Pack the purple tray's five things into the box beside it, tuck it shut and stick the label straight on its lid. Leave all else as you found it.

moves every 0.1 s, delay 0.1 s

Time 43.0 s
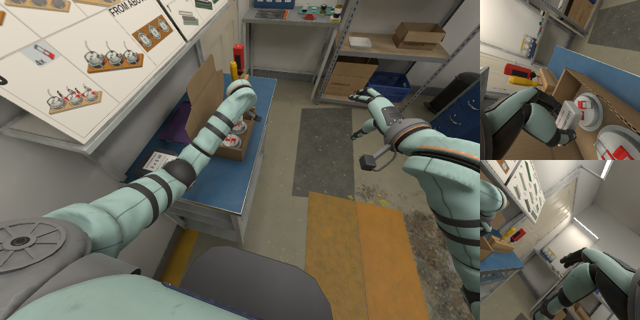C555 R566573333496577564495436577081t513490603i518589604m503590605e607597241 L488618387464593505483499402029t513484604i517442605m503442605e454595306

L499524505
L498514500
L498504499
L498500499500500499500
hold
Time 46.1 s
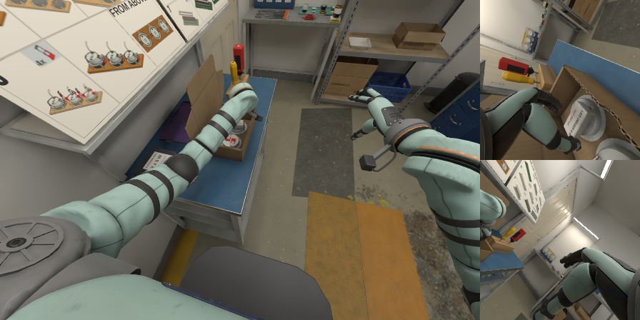C555 R566573333496577564495436577081t513490603i518589604m503590605e608597240 L488620390465593505486500401059t513496605i517425606m504425605e455593307

L484476455495517506500e484522483
L480482448493520509500e478522482
L479487446493521510500e481521480
L478492447493522509500e485521475
L475496450495522509500
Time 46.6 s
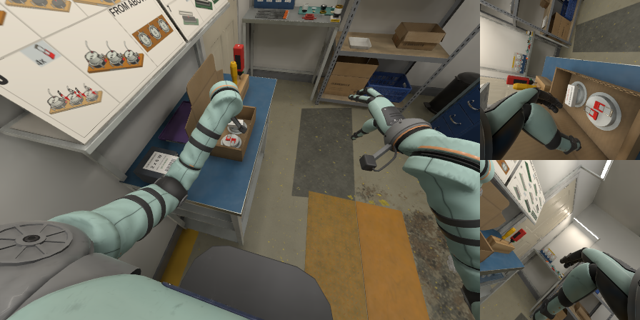C555 R566573333496577564495436577081t513490603i518589604m503590605e608597241 L480608366457590511456490411059t513496605i517425606m504425605e445605297

L473501455498522508500
L470505461500522507500
L469509467503522506500
L468511472505522504500
L467511477507522503500
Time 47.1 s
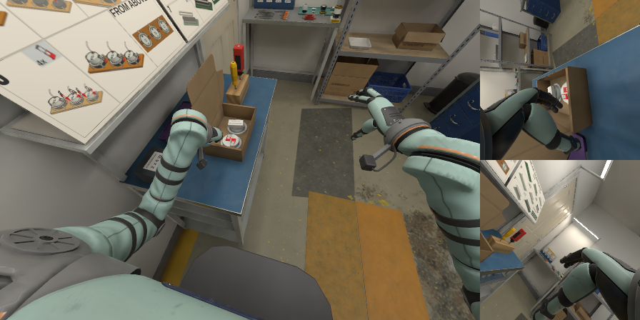C555 R566573334496577564495436577081t513490603i518589604m503590605e608597241 L466608345453584528427482434059t513496605i517425606m504425605e426615280

L467511480509522502500
L466508484510521501500
L464504489511521501500
L462501496512520500500
L461497506511518498500e463468464
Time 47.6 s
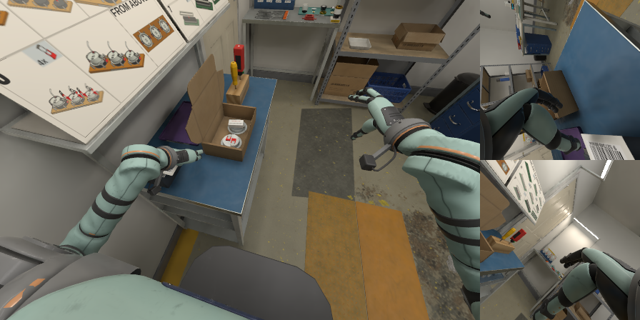C555 R567573334496577564495436577081t513490603i518589604m503590605e608597241 L449614335468574558407486466059t513496605i517425606m504425605e393606255

L466494520508514496500e474472489
L475495536503508496500e484480518
L487499548498503496500e495489541
L500503555493499496500e506495556
L508506558490498496500e516497562
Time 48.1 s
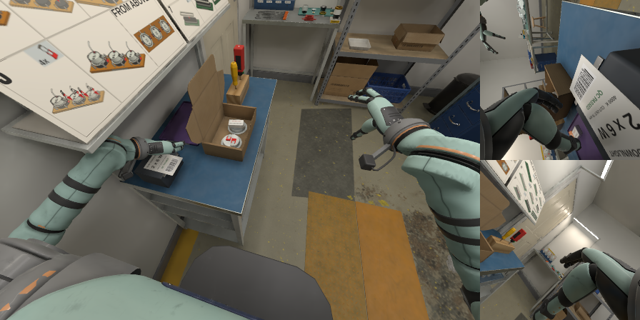C555 R567573334496577564495436577081t513490603i518589604m503590605e608597242 L433613348489567573401494490059t513496605i517425606m504425605e380593256

L512507558490498496500e524497562
L515509556490499497500e531497560
L518511556491500498500e539497559
L518512553494503499500
L518515548496505500500
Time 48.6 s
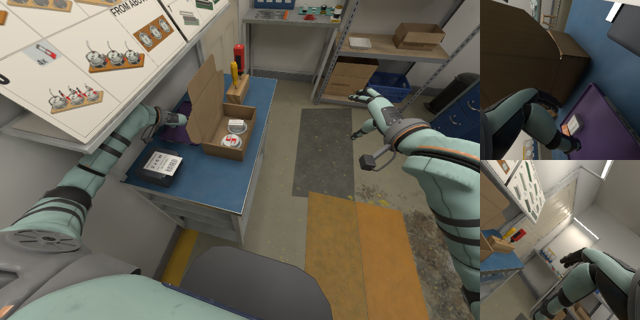C555 R566573334496577564495436577081t513490603i518589604m503590605e608597241 L438619383494581558401500488059t513496605i517425606m504425605e394591289

L516517537498505501500
L512518522500503501500
L508514509
L504506501
L502500499
